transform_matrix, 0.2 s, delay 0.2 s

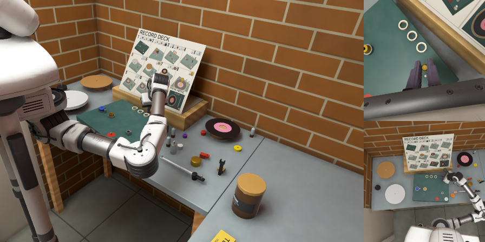R 679 19 113, 18 50 -85, 93 -36 -1, 12. Base. Camera 35 -829 719, 60 60 -52, 74 -67 8
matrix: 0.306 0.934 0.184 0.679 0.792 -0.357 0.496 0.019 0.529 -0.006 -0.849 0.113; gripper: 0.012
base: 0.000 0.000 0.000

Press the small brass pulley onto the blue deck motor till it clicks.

matrix: 0.137 0.987 0.082 0.621 0.836 -0.160 0.526 0.111 0.532 -0.004 -0.847 0.113; gripper: 0.000
